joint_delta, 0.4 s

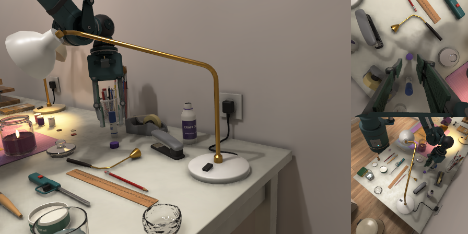R joints -46 41 140 -12 100 -51, 620 531 91, 2 -26 -96, -99 -10 0, 48. Torso joints 168. Camera 767 -472 363, 6 96 -27, 99 -8 -6

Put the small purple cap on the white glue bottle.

R503511516500500499500
